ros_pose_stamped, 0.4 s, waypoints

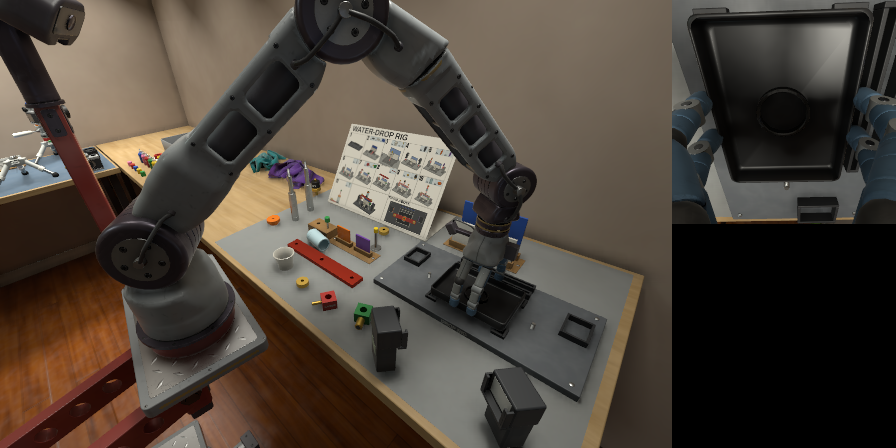R 825 -282 811, 0 0 -100, 99 13 0, 114, tips 18 -66 148, 18 64 147, -18 64 147, -18 -65 147. Base. Camera 306 -517 1291, 48 71 -52, 81 -59 -6
pose: {position: {x: 0.8246, y: -0.2821, z: 0.8113}, orientation: {x: 0.658, y: 0.753, z: -0.001, w: 0.000}}
gripper: {position: 0.1140}
thumb: {thumb_x: 0.0184, thumb_y: -0.0660, thumb_z: 0.1477}
index: {index_x: 0.0184, index_y: 0.0640, index_z: 0.1471}
middle: {middle_x: -0.0184, middle_y: 0.0641, middle_z: 0.1473}
ring: {ring_x: -0.0184, ring_y: -0.0655, ring_z: 0.1470}
base: {forward: 0.0000, left: 0.0000, turn_left: 0.000}

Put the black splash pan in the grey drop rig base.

pose: {position: {x: 0.8246, y: -0.2821, z: 0.8016}, orientation: {x: 0.658, y: 0.753, z: -0.001, w: 0.000}}
gripper: {position: 0.0990}
thumb: {thumb_x: 0.0184, thumb_y: -0.0444, thumb_z: 0.1501}
index: {index_x: 0.0184, index_y: 0.0287, index_z: 0.1487}
middle: {middle_x: -0.0184, middle_y: 0.0291, middle_z: 0.1489}
ring: {ring_x: -0.0184, ring_y: -0.0295, ring_z: 0.1497}
base: {forward: -0.0001, left: 0.0000, turn_left: 0.000}
